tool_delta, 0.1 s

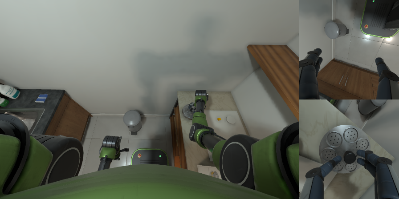R 402 918 415, -13 98 15, -62 -20 76, 37, tips 0 -27 146, 12 26 147, -12 26 147. L -228 869 80, -8 96 28, 4 28 -96, 126, tips 0 75 145, 12 -74 147, -12 -74 147. Base. Camera 1821, 0 87 50, 100 0 0

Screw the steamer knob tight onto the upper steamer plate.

R498500500501514430501t500500500i500500500m500500500 L500500500i500500500m500500500 B500500500
